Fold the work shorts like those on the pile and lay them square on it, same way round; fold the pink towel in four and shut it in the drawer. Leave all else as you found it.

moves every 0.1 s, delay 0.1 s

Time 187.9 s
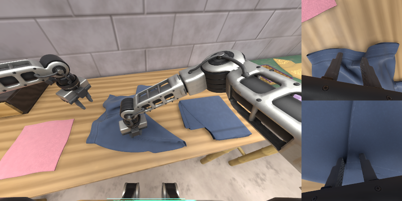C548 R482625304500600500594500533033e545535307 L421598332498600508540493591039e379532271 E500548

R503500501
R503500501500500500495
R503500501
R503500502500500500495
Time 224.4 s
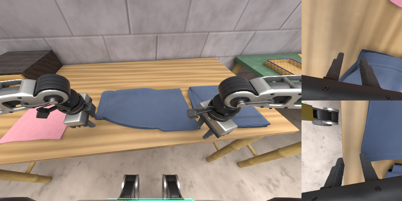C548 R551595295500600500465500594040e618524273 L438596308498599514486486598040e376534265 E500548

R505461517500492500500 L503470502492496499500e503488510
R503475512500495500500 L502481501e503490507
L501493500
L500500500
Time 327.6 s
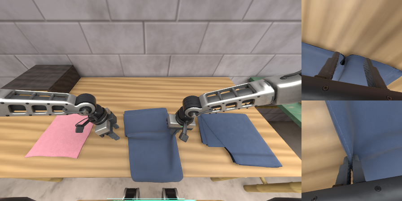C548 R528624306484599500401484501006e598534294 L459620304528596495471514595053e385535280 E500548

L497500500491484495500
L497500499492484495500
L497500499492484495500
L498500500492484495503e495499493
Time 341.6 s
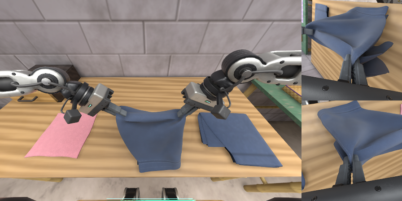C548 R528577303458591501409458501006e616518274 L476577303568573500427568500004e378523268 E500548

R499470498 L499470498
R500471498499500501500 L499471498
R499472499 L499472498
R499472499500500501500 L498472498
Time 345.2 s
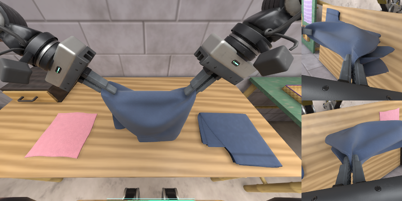C548 R526549301453588500412453501006e617510271 L475548301567574500426567500004e377515263 E500548

hold
hold
hold
hold
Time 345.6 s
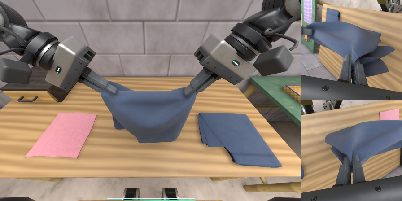C548 R526549301453588500412453501006e617510271 L475548301567574500426567500004e377515263 E500548

hold
hold
hold
hold
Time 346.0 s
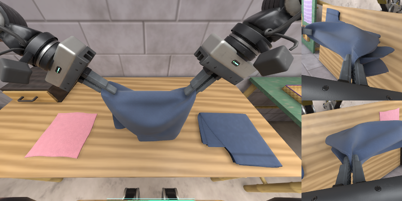C548 R526549301453588500412453501006e617510271 L475548301567574500426567500004e377515263 E500548

B499500503
B498500509
B496500516
B494500524
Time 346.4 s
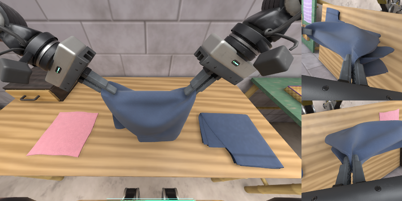C548 R526549301453588500412453501006e617510270 L475548301567574500426567500004e377515264 E500548

B492500531
B491500538
R500499500500499501500 B490499544
L499500500 B488499551
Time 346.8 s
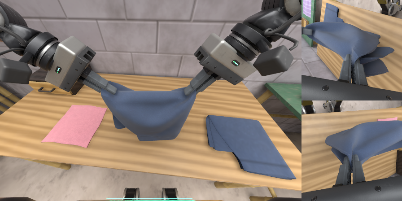C548 R526549301453588500412453501006e617510269 L475548301567574500426567500004e378515266 E500548

R500500500 B486499557
B485499563
B484499567
B483499571
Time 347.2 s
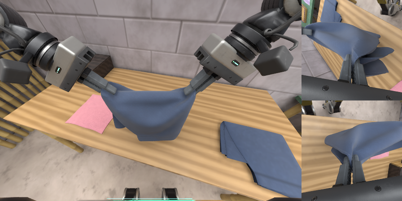C548 R526549301453588500412453500006e618510268 L475548301567574500426567500004e378515267 E500548

L499499499 B481499575
R500499500 B481499579
B480499582
B480498584
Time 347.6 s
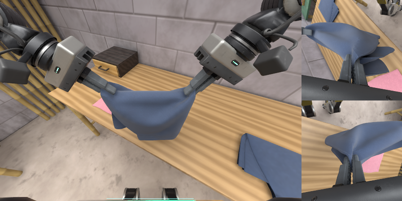C548 R526549301453588500412453500006e618510268 L474548301567574500426567501004e378515268 E500548

L500500500 B480498585
B480498585
B479499585
B479499585
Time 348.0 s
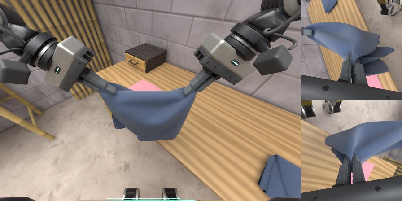C548 R526549301452588500412452500006e618510268 L474548301567574500426567501004e378515268 E500548

B480498584
B480498582
R501500500501500500490 B481499579
B482499576
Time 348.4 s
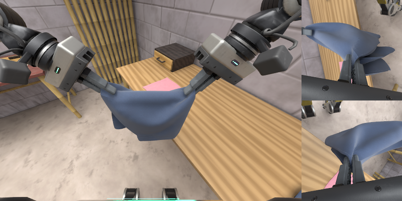C548 R526549301452588500412452500005e618510268 L474548301567574500426567500004e378515267 E500548

B483499572
B484499567
B485499562
B486499557
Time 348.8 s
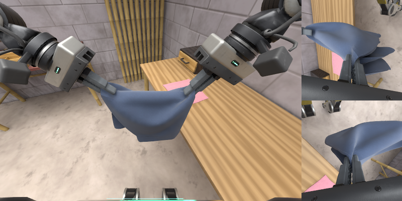C548 R526549301453588500412453500005e618510269 L474548301567574500426567501004e378515267 E500548

B487499552
B489500545
B491500538
R501500500 L500500501 B493500531
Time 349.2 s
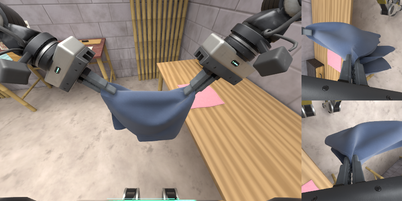C548 R526549301453588501412453500005e617510270 L474548301567574500426567501004e377515265 E500548

R502500500 B494500524
B496500517
L501499500500500501500 B498500510
B497500503
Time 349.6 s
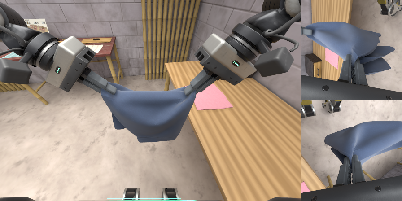C548 R526549301452588501412452500005e617510270 L475548301567574500426567501004e377515264 E500548

B490500500
B478500499
R500498497500500499500 L499499497500500500500 B465500500
L499499497 B454500500
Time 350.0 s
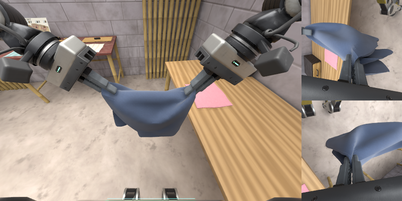C548 R526549301453588500412453500005e617510272 L475548301567574499426567501004e377514265 E500548

B446500500
B440500500
B436500500
B434500500
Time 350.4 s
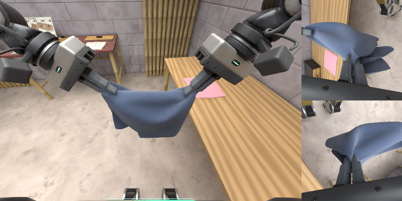C548 R526549301453588500412453500005e617510274 L475548301567574499426567501004e377515267 E500548

B435500500
B439500500
R501500501 B445500500
B454500500
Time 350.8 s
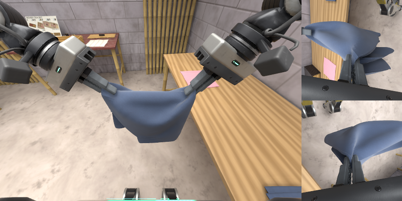C548 R526549301453588500412453500005e617510274 L475548301567574500426567501004e377515267 E500548

B464500500
B475500500
B487500500
B496500498
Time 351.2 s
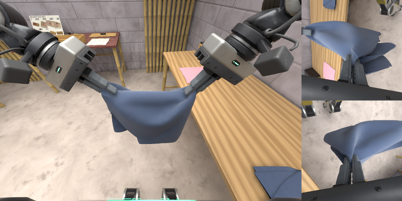C548 R526549301453588500412453500005e617510272 L475548301567574500426567501004e377515265 E500548

B500500493
R500500501500500500500 B501500486
B500500478
R501499499 B499500471
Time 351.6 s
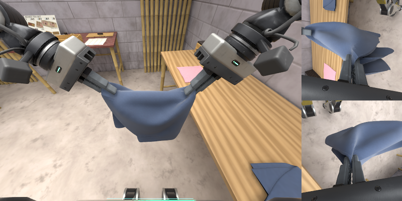C548 R526549301453588500412453500005e616510271 L475548301567574499426567501004e377515263 E500548

B498500464
B498500458
R501500500500500500500 L500499500 B498500451
B499500445
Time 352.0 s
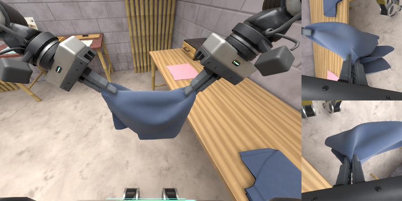C548 R526549301453588500412453500005e616510273 L475548301567574499426567501004e376515262 E500548

R501500500 B499500439
L500500500 B498500435
L500500500 B498500430
R501499499 B498500426
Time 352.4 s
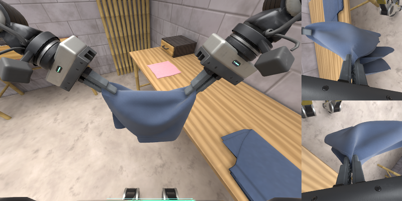C548 R526549301453588500412453501005e616510273 L475548301567574499426567501004e376514261 E500548

B499500423
B498500420
B498500417
B498500415
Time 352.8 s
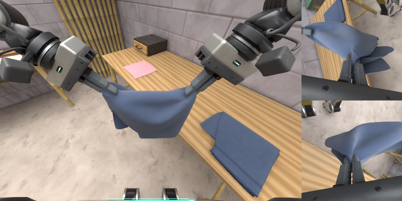C548 R526549301453588500412453500005e615510274 L475549302567574499426567500004e376514260 E500548

B498500415
B498500415
L500499500 B498500414
B498500415
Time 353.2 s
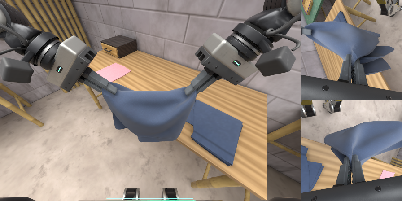C548 R526549301453588500412453500005e615510274 L475548302567574499426567500004e376514260 E500548

R501500500 B498500417
B498501419
B498501422
B498500425
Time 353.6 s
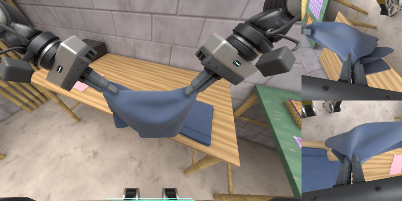C548 R527549301453588500412453500005e616510274 L475548302567574499426567500004e376514261 E500548

B499500429
B499500433
B498500438
B498500444
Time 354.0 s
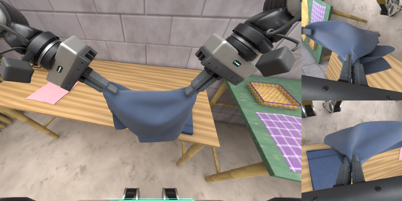C548 R527549301453588500412453500005e616510273 L475548302567574499426567500004e376514261 E500548

L499500499 B499500450
B499500456
B499500462
R499499500 B499500469
